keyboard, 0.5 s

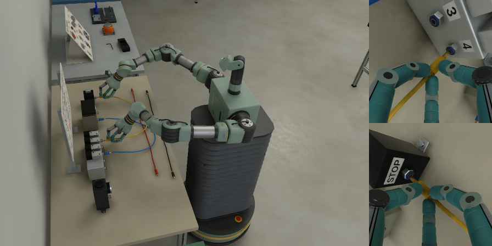R -435 1341 1708, -58 80 -16, 77 60 20, 12, tips 0 -20 147, 9 3 145, -11 4 146. L -327 1344 1331, -63 76 -16, -73 -65 -19, 11, tips 0 20 146, 9 -4 144, -10 -3 144. Base. Camera 1400, 4 67 74, 100 -6 0

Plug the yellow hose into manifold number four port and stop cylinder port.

R> a13 r5 s4 x12 L> a14 r3 s4 x11
